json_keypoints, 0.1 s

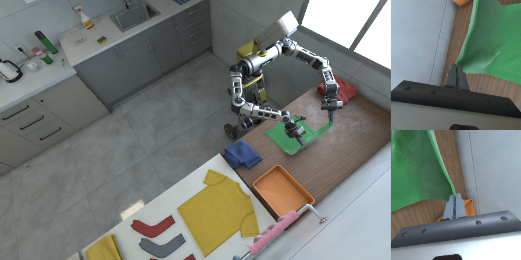R 680 -194 210, 73 16 -66, 67 2 74, 3. L 672 71 210, 69 -39 -61, -67 -3 -74, 3. Base. Camera 855 -903 1345, -49 16 -86, 52 84 -14
{"right": {"points": [592.2, -213.3, 289.6, 672.4, -194.0, 201.7, 687.6, -193.5, 218.7]}, "left": {"points": [589.0, 118.4, 282.7, 664.0, 70.9, 201.3, 679.3, 71.5, 218.1]}, "base": [0.0, 0.0, 0.000]}

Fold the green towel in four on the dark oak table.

{"right": {"points": [575.8, -214.7, 283.7, 655.6, -195.8, 195.3, 671.7, -195.3, 213.2]}, "left": {"points": [573.5, 114.9, 277.7, 649.0, 69.0, 195.7, 663.8, 69.5, 212.0]}}
